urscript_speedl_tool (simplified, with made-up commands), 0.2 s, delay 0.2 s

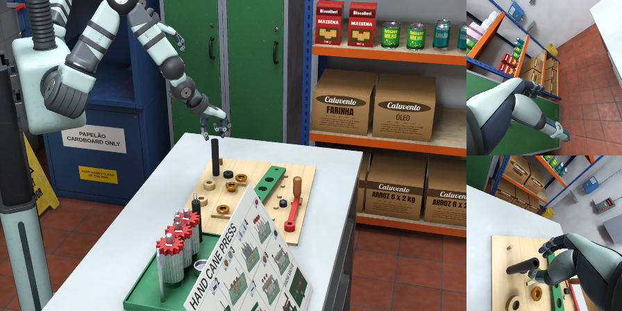R -79 868 1772, -1 100 0, 89 0 46, 35, tips 13 16 104, 20 63 105, 5 63 105, -8 34 55. L -247 766 2240, 0 100 0, -93 0 -36, 81, tips 13 10 103, 18 -89 104, 3 -89 105, -11 -90 102. Base. Camera 1013, -1 47 88, 100 3 0

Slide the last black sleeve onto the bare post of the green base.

right: speedl(in_tool([-0.004, -0.003, 0.031, 0.00, 0.00, 0.00]), a=5)
right: rq_move(144)
right: set_thumb([0.000, 0.000, 0.000])
right: set_index([0.000, 0.000, 0.000])
right: set_middle([0.000, 0.000, 0.000])
right: set_ring([0.000, 0.000, 0.000])
left: speedl(in_tool([0.002, 0.000, 0.000, 0.00, 0.00, 0.00]), a=5)
left: rq_move(0)
left: set_thumb([0.000, 0.000, 0.000])
left: set_index([0.000, 0.000, 0.000])
left: set_middle([0.000, 0.000, 0.000])
left: set_ring([0.000, 0.000, 0.000])
set_base([0.000, 0.000, 0.00])
